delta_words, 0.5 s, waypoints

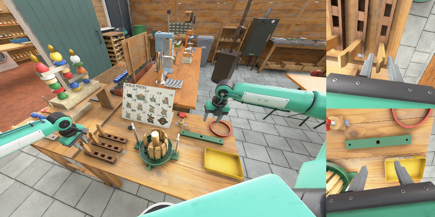R 279 472 423, 0 100 0, 98 0 -18, 60. L -469 582 330, 0 100 1, -28 1 -96, 30. Base. Camera 694, 0 67 74, 100 0 0

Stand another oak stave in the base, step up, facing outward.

R right 0 L right 0 tipaway 0 close 25 B500500500
